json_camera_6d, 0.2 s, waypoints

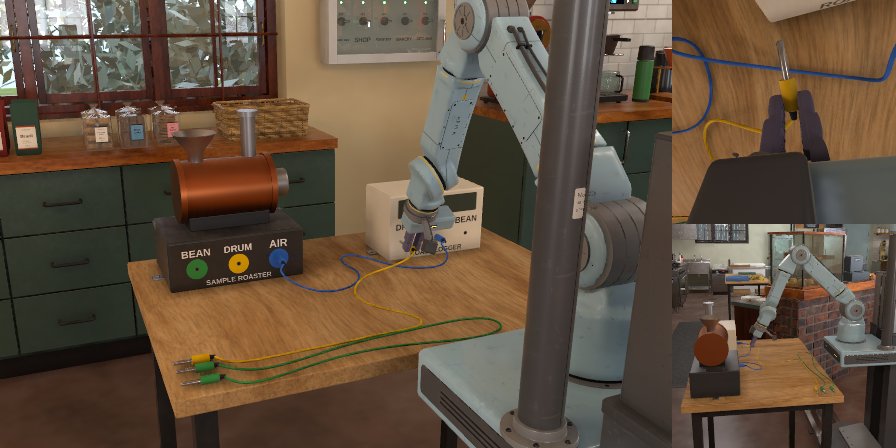R 154 44 1465, -17 73 66, 93 -11 36, 12. Camera 1344, 0 -95 -30
{"arm": {"position": [0.154, 0.044, 1.465], "rotation": [-0.339, -0.670, 0.660, 0.926, -0.112, 0.362], "gripper": 0.012}}

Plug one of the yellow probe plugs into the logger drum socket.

{"arm": {"position": [0.162, 0.051, 1.484], "rotation": [-0.342, -0.670, 0.659, 0.924, -0.114, 0.364], "gripper": 0.000}}
